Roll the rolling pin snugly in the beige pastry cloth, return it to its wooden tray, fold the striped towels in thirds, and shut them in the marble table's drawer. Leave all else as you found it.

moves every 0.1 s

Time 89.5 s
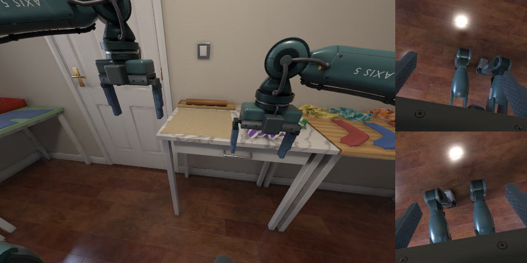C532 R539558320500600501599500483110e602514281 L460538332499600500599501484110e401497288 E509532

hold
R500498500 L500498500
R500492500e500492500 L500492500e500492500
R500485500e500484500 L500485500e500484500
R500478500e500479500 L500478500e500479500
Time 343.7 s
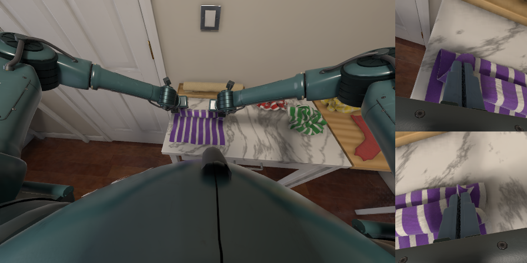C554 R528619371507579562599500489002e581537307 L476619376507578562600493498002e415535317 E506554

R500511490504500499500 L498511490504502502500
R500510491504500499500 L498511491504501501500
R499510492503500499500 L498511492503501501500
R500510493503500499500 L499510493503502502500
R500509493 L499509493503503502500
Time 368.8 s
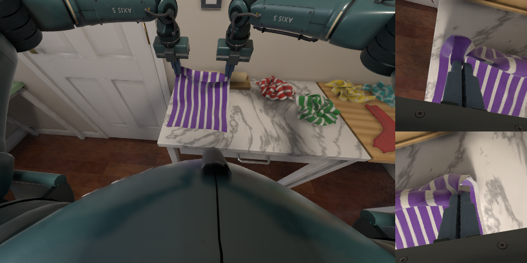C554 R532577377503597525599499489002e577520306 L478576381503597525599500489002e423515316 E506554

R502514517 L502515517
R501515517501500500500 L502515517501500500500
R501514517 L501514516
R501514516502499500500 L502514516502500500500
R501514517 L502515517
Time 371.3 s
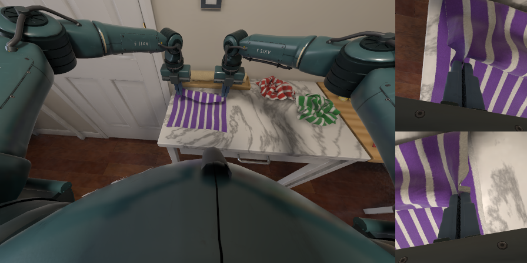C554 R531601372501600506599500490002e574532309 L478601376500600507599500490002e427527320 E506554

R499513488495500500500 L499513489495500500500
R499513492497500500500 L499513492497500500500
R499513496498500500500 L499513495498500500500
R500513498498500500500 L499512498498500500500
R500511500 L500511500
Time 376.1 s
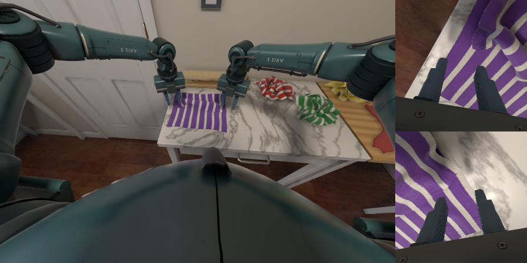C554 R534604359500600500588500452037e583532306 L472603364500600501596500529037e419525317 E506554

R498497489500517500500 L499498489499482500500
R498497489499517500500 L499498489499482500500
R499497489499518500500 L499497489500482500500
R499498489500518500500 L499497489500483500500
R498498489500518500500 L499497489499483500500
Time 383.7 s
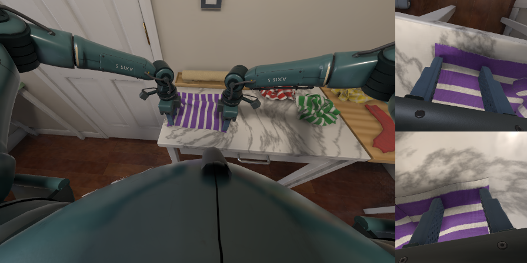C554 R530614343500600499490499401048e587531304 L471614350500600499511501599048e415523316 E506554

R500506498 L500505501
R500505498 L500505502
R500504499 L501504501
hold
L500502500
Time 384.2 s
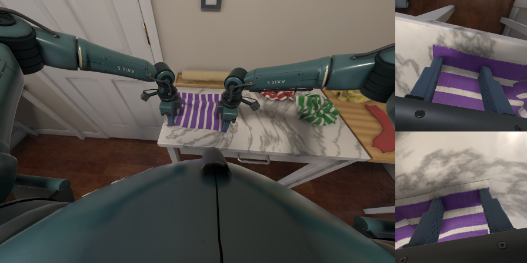C554 R530616343500600500489500401048e587532305 L471616351500600500511500599048e416524316 E506554

hold
R500503499499499500495 L500502500500500500495
hold
R500503500499500500494 L500502501500500500494
R500503501 L500502501499500500497
R501503501499500500497 L500502502499500500494
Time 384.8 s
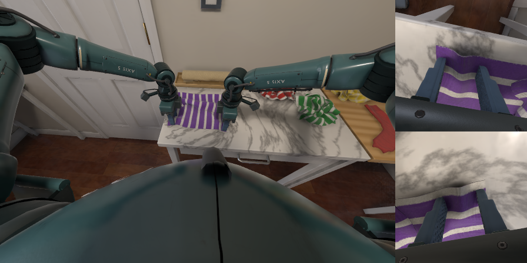C554 R530616343500600500490500401040e587532305 L471616351500600500511500599041e416524317 E506554

R501503501
R501503501499500500496 L500502501500500500497
L500502501
R500503501500500500497 L500502502500500500496
R501503502
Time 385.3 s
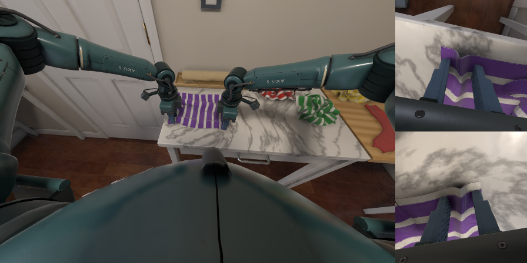C554 R530616344500600500490500401030e587532305 L471616352500600500511500599029e416525317 E506554

R501503501499500500496 L500502501500500500496
R501503502 L500502502
R500503501499500500497 L500502502500500500497
R500503502
R500503501500500500496 L500502501499500500496
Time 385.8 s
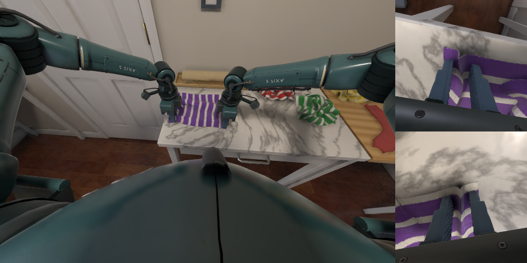C554 R530616345500600500490500401023e587532305 L471616352500600500511500599022e416525317 E506554

R500503501 L500502502
R501503501499500500496 L501502502500500500497
hold
R500503501500500500497 L500502501500500500496
R500503502 L500502502
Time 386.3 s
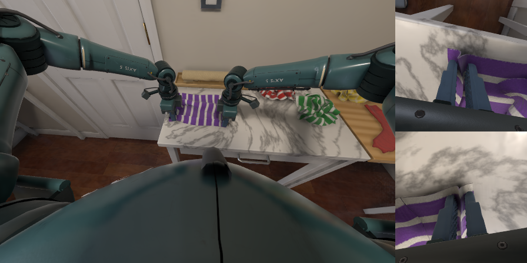C554 R530616345500600500489500401012e587532305 L472616353500600500511500599012e417525317 E506554

hold
hold
hold
R500503501499500500496 L500502501500500500496
hold
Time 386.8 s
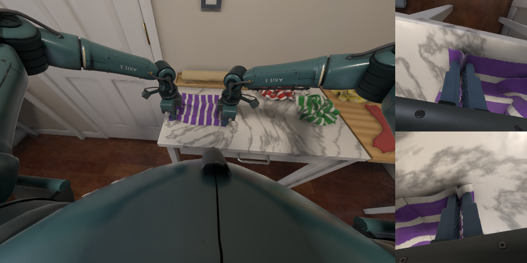C554 R530616346500600500489500401006e586532305 L472616354500600500511500599006e417525317 E506554

R500503500500499500497 L500502500500500500497
hold
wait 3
L500502500499500500504
hold
hold
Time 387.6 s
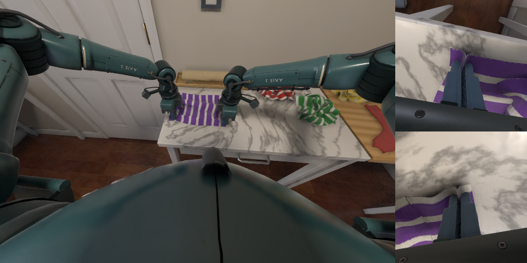C554 R530616346500600500490500400003e586532305 L472616354500600500511500599003e417525317 E506554

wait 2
R501498502 L500497501
R501493505499501500500 L500492502
R501489507 L499488503
R501488507 L499488504501499500500
R501489508 L500489506
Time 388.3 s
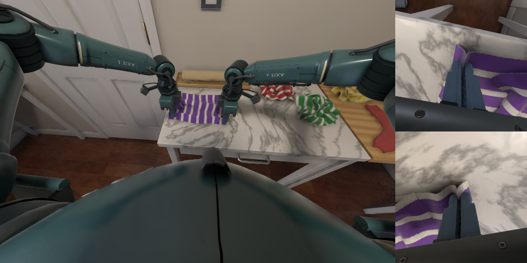C554 R531612348500600499489499401003e586531305 L471612355500600500510500599003e416523316 E506554

R501490509 L501490507
R501491509 L501490508
R500491510 L502491509
R501492510 L501492510
R501493510 L501493510
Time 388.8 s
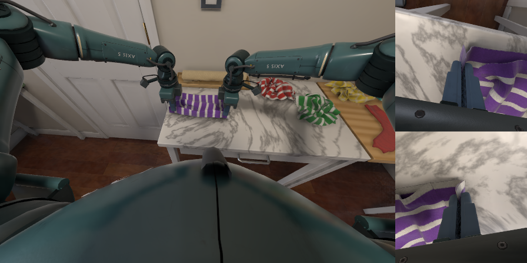C554 R531607353500600499489499401003e584529305 L472607359500600500510500599003e417522317 E506554

R501495512 L501495511
R501496513 L502496512
R501498513 L502498514
R501498514 L501499514
R501499514 L501500514
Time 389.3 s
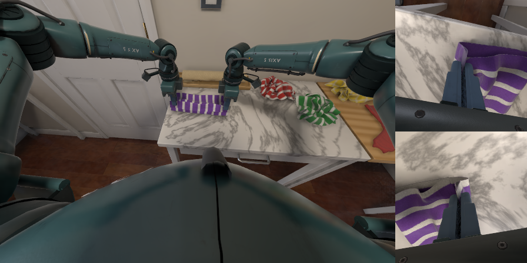C554 R532605359500600499489499401003e581530307 L473605366500600500510500599003e421524318 E506554

R501501513 L501500513
R502503513 L501502513499500500500
R501504512498500500500 L502504512497500500500
R501505512497500501500 L502506511497500501500
R501506511497500501500 L501506511497500501500
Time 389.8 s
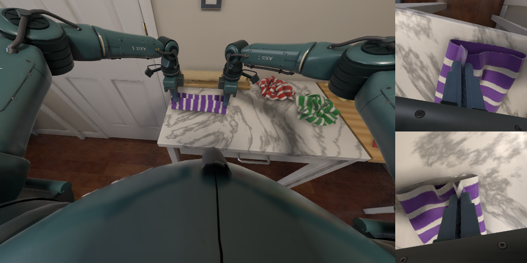C554 R533606366500600496489496401003e575534309 L473606372500600497510503599003e427528320 E506554

R501506511497500500500 L501507511497500500500
R500505510498500500500 L501506510498500500500
R500504506 L500504506499500500500
hold
hold
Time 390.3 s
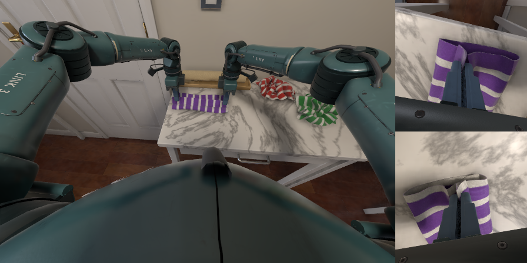C554 R533608370499600493489493401003e569537310 L474608376499600493510507599003e432532321 E506554

hold
R500500503500500500510 L500501503500500500510
R501501506501500500519 L501501506501500500519
R500501507 L501501507502500500500
R501501507502500500520 L501500507502500500519
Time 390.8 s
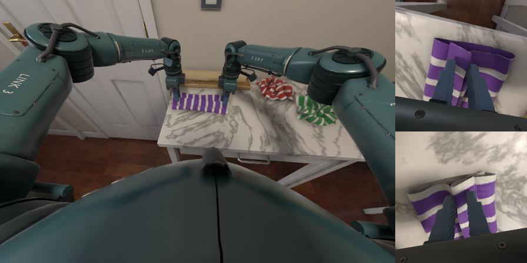C554 R533609372499600494489494401021e568538310 L474608378499600495510505599021e433532321 E506554

R501500507502500500500 L501500507502500500500
R501501508502500500511 L501500507502500500510
R500501508502500500500 L501501507502500500500
R500501507502500499510 L500501507502500500510
R501500507502500499500 L501501507
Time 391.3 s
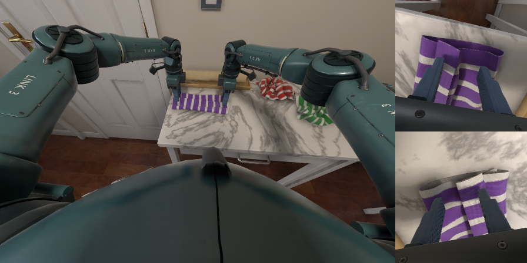C554 R533609375500600498489497401050e565539310 L474609382499600498510502599049e435533322 E506554

R501500508502500500497 L501501508502500499500
R501501511504500500500 L501501510504500499497
R501501515506500499496 L501501514506500499494
R502501516507500499500 L502501516506500500494
R502501517506500500497 L502501517506500500496
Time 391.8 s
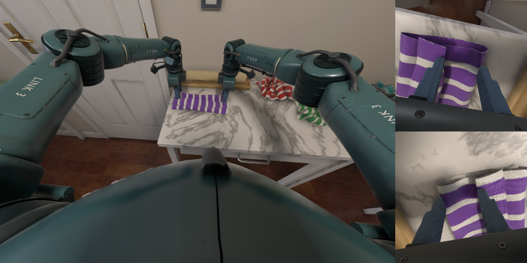C554 R534609382501600506489506401043e562540311 L475609388500600506510494599044e438535322 E506554

R502502517506500500500 L502501517507500499500
R501500516506500499500 L501500516506500499500
R500492510505500499500 L501493511504500499500
R500484505503500500500 L501484505503500500500
R501479502502500500500 L500479502
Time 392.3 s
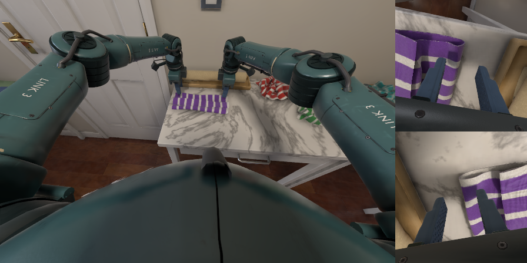C554 R535606388502599514489514402040e559539311 L476606394502599514510485598040e440535322 E506554

R500479501502500500500 L500479501502500500500
R500480502 L500480502e497485498
R501481502501500500500 L500481502501500500500
R501488501 L501488501501500500500
hold
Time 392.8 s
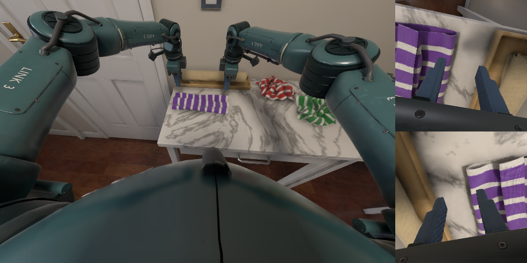C554 R535597389502599517489517402040e562534311 L476596395502599517510483598040e438528322 E506554

L499500500
hold
R499501498500500500494 L500501498499500500494
R497505489497500500500 L501505489497500500500
R496509479494500500494 L501510478494500501500
